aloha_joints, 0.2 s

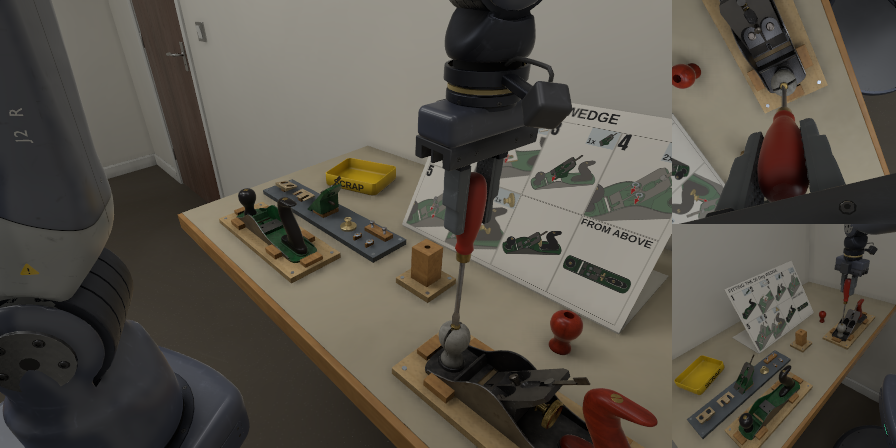R joints 53 18 85 1 76 -107, 304 -325 242, 1 1 -100, -80 60 0, 28. Torso joints 524. Base. Camera -90 -360 464, 77 37 -51, 40 -92 -7
[0.934, 0.323, 1.487, 0.013, 1.331, -1.866, 0.25, 0.524, 0.000, 0.000, 0.000]

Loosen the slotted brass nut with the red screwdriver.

[0.930, 0.327, 1.497, 0.005, 1.316, -2.270, 0.00, 0.523, 0.000, 0.000, 0.000]
